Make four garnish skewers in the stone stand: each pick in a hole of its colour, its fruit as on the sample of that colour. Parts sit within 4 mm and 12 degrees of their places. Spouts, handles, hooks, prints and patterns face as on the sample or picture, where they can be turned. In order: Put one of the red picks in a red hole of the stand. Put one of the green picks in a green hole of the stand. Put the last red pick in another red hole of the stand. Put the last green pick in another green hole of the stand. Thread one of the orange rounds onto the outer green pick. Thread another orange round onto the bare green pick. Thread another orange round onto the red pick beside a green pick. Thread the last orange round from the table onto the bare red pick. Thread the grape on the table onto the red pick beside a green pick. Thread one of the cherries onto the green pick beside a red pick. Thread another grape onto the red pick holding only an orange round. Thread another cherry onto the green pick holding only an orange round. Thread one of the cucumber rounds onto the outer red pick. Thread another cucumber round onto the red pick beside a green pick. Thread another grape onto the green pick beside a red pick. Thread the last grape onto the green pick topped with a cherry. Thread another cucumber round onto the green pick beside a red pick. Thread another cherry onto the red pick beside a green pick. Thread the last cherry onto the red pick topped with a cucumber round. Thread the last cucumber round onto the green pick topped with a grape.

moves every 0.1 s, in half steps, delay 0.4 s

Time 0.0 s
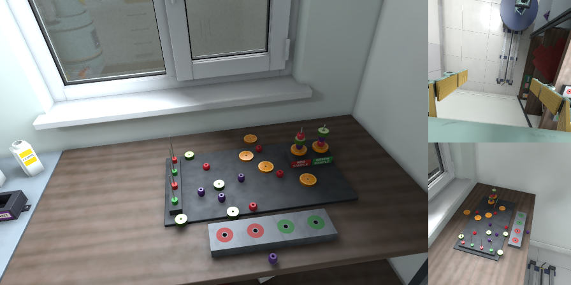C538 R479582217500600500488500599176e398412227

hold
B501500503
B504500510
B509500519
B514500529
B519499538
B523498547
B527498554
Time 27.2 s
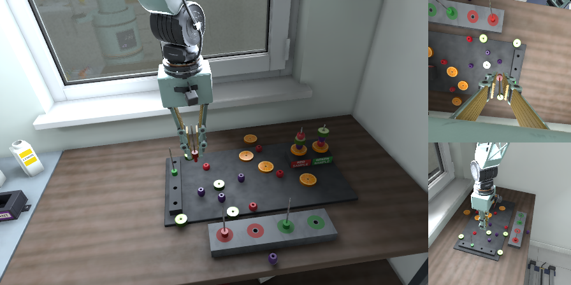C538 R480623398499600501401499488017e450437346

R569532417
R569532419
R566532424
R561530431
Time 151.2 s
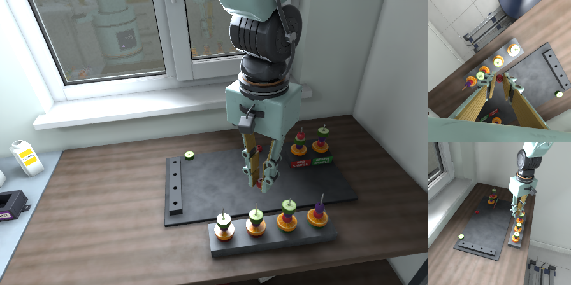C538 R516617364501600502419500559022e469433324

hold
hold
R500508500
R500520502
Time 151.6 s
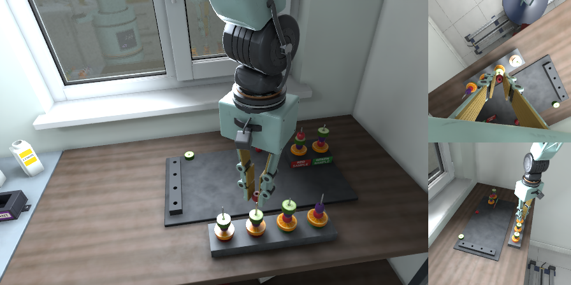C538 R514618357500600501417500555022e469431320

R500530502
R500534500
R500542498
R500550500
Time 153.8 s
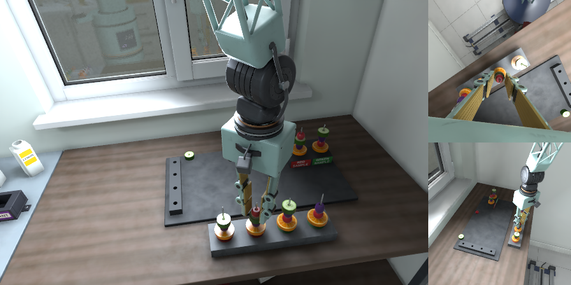C538 R514631357500600500417500555035e475438325

R515500593498480502503
R516524601498478502500
R516532597500476500500
R514534601504476499500
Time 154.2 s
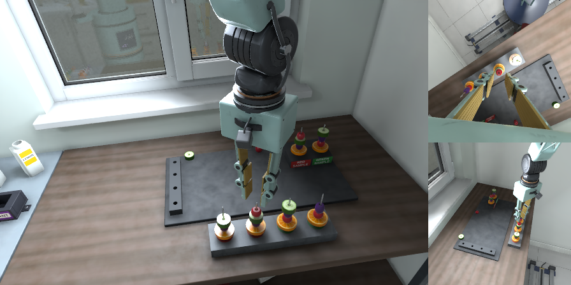C538 R514618360501600501415500553035e468431321

R514534599504476499500
R516534597504476497500
R514536601504474497500
R514534597504474499500
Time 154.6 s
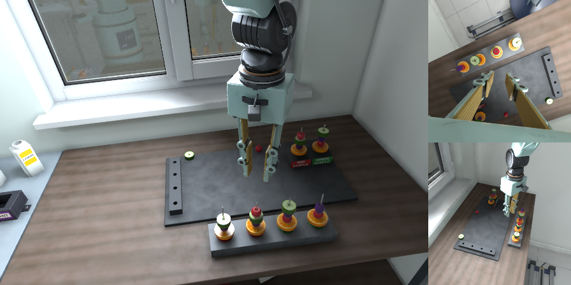C538 R517620380499600498408500539038e469440334

R516534599504476499500
R516536599506476497500
R514534599506476497500
R514534597504476497500
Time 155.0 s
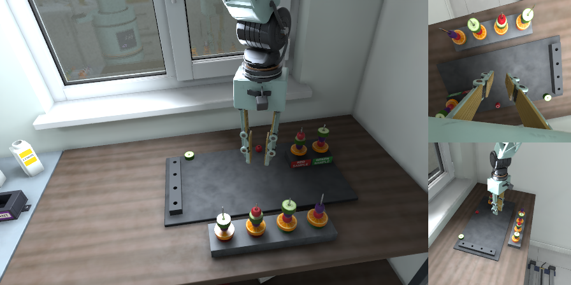C538 R520627402499600498402500522038e471452347

R516538595504478497500
R513540589506482497500
R512538567506486497500
R508532539
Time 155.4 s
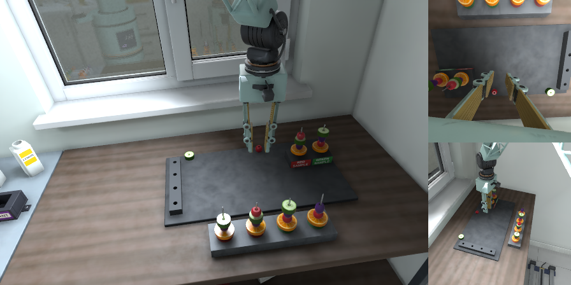C538 R524634423499600498400499503038e472466359

R503522518
hold
R500502500
hold
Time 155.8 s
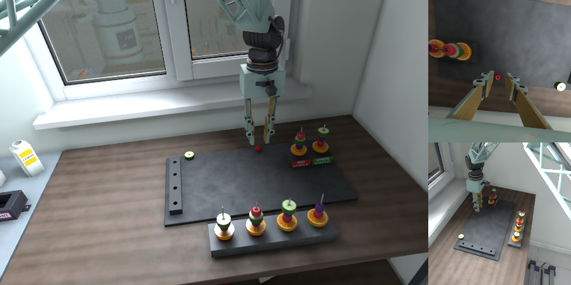C538 R526642441499600498401499489038e473482369

hold
R500514500
R500526500
R500534500
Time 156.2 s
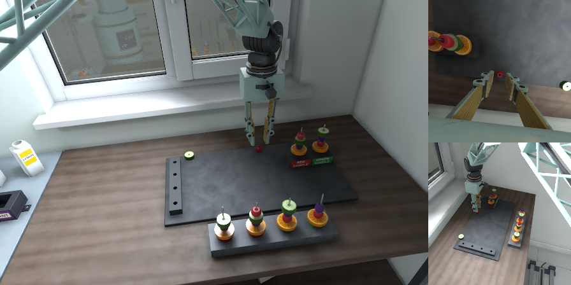C538 R527644443500600499401500489038e473484371

R500532500
R500526500
R500518500
hold
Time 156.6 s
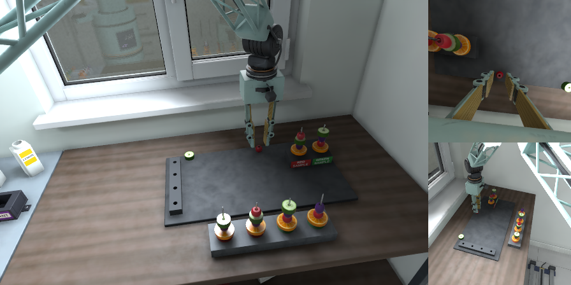C538 R527648443500600500401500489038e474487371

hold
hold
R500500500500500500482
hold
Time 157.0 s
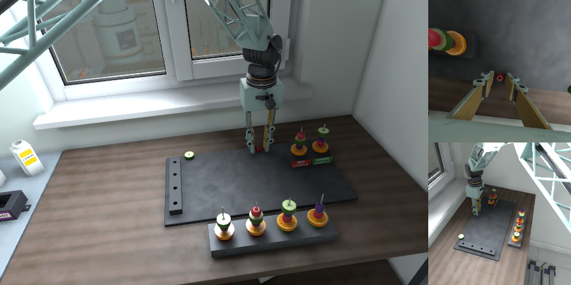C538 R527653443500600500401500489038e474490372

hold
hold
hold
hold
R500500500500500500496
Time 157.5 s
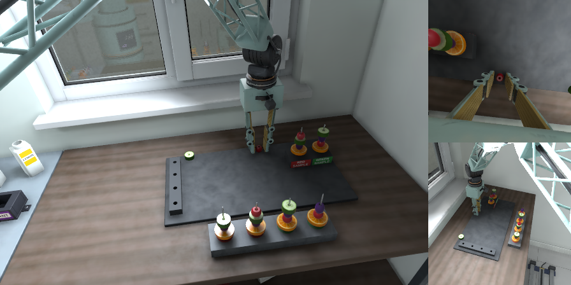C538 R527653443500600500401500489024e474489372

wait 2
R500486500
R500470498
R494446485
R487434467
R478434443
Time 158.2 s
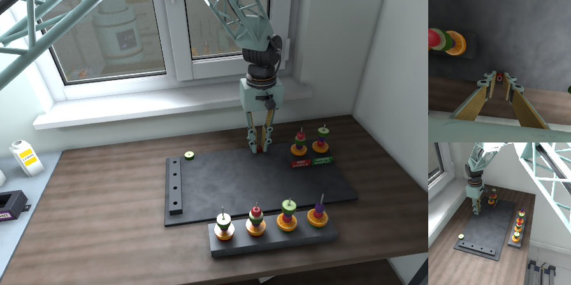C538 R527653443500600500401500489023e474489372

R471446421
R467460410
R466466406
R466472406
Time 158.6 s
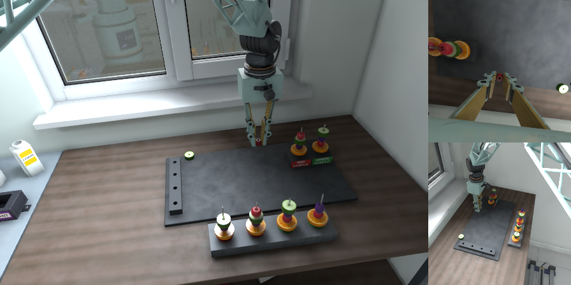C538 R525641438501600501401501489023e472479368

R466474406
R466476406
R464476404
R464476404
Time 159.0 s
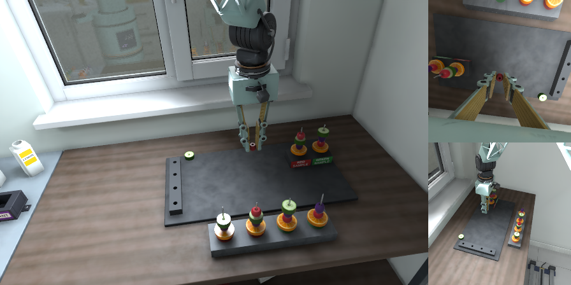C538 R518632419502600502401502489023e468461357

R464476404
R466478404
R466476404
R466476404
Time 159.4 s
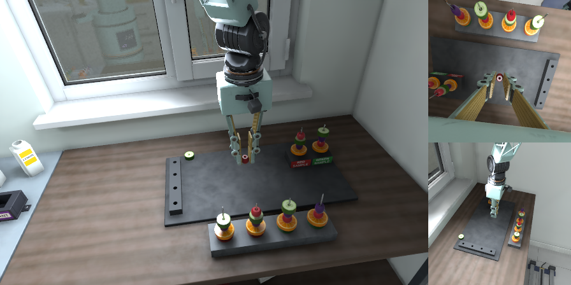C538 R509626396502600502401502489023e464444343

R466478406
R467482410
R470486417
R479496440
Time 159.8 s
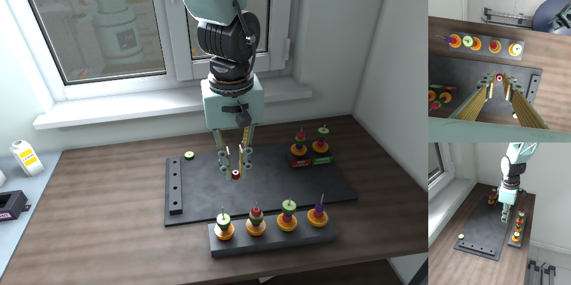C538 R502621377501600502401502489023e462435334

R487504465
R494508487
R499504496
hold
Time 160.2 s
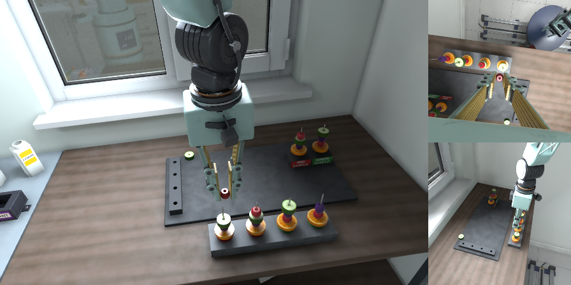C538 R495617358501600502401502489023e459425322

hold
R500508500
R500516498
R500520500
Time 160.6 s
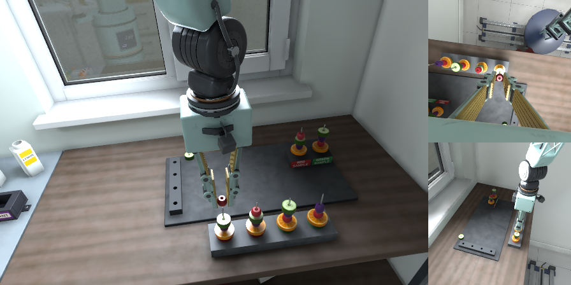C538 R494618356500600500401500489023e459426322

R500522500
R500528500
R500536500
R500542500
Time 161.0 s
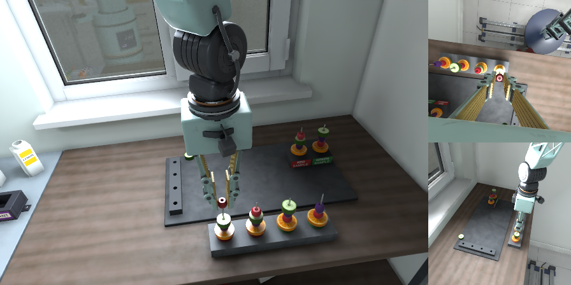C538 R494620356500600500401500489023e460427323

R500542500
R500532500
R500520500
R500508500
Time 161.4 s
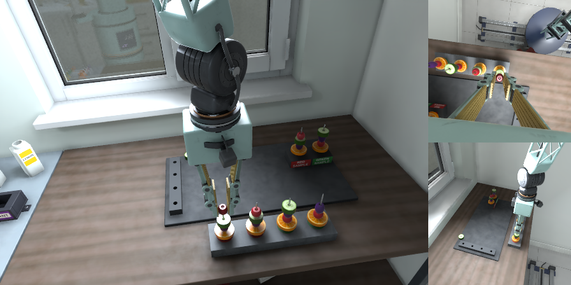C538 R494627356500600500401500489022e464431326

hold
hold
R500504500500500500512
hold
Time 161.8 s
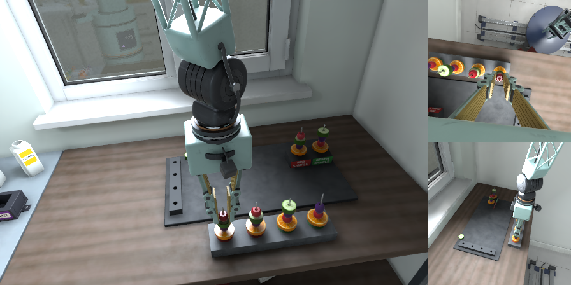C538 R494632356500600500401500489023e467436330

hold
hold
hold
hold
R500490500
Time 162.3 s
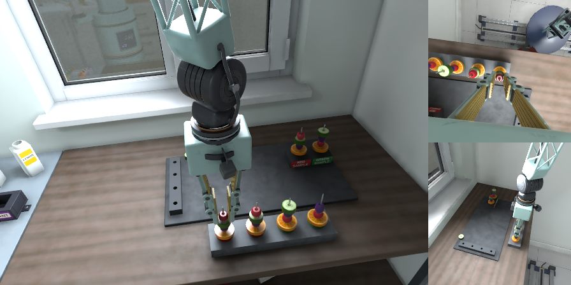C538 R494632356500600500401500489030e467436330

R500472500
R494458515
R486456544
R474474572498504502511
R468498589498510502500
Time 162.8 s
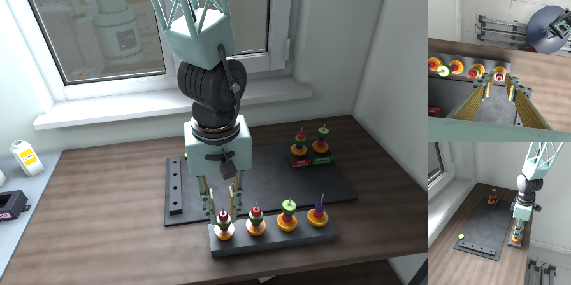C538 R494632356500600500401500489035e467435330

R467518598500514500500
R466524600502516500500
R463526598502518502500
R464526600504518501500
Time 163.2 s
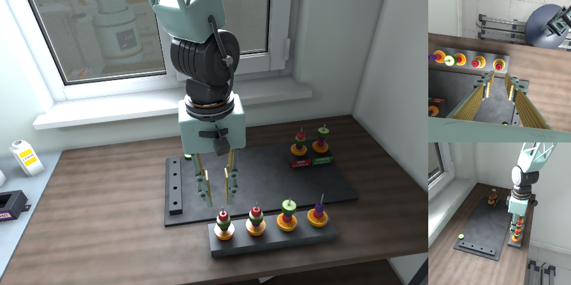C538 R490624367500600500400500491041e458432334

R463528598504516501500
R465526598504516499500
R465528598504518499500
R465528598504518501500
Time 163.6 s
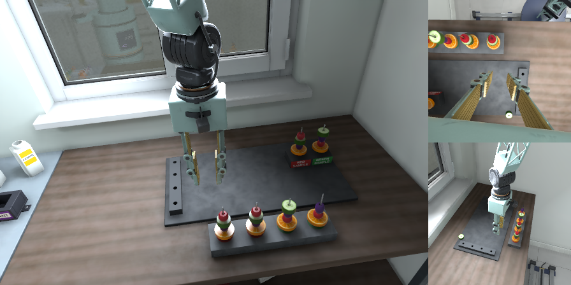C538 R484628385500600498400500502046e453438345

R465528598504516501500
R465530598504516499500
R465532596504516499500
R468532589506514501500
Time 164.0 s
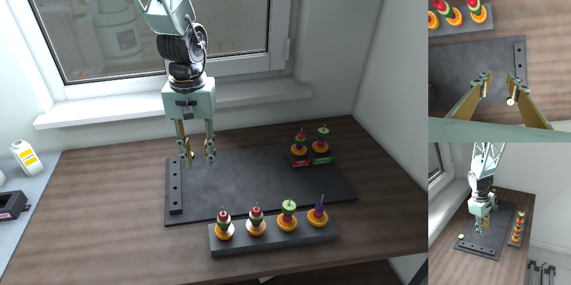C538 R475635410500600498401501517046e446449361

R476532570506510501500
R486528542
R495520519
R499510504
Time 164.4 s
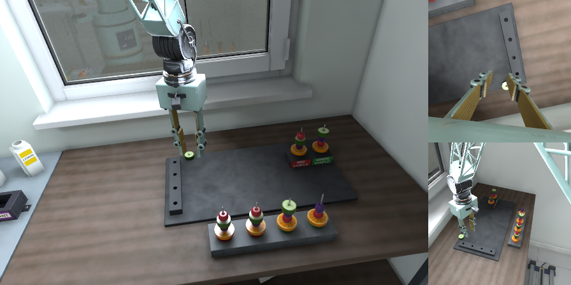C538 R468641431500600498404501528046e440460373

hold
hold
hold
R502512500500500500500
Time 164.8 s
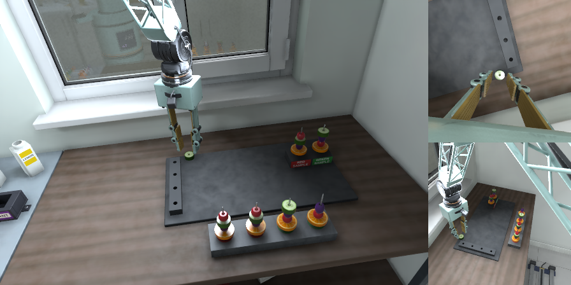C538 R465646439500600499405500531046e439464377

R500522500
R500528500
R500526500
R500520500
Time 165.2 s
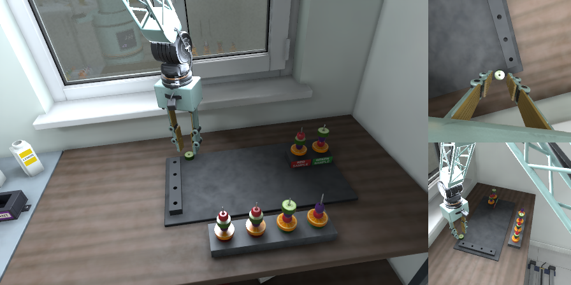C538 R465646439500600500405500531046e439465378

R500516500
hold
hold
hold
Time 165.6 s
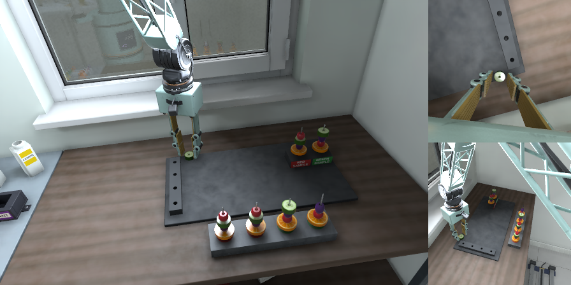C538 R465652439500600500405500531046e440469380

R500500500500500500480
hold
hold
hold
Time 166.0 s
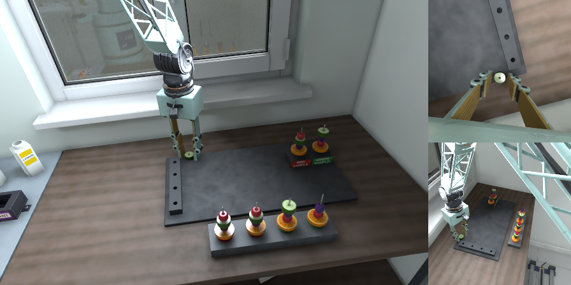C538 R465653439500600500405500531046e440469380

hold
hold
hold
R500500500500500500494
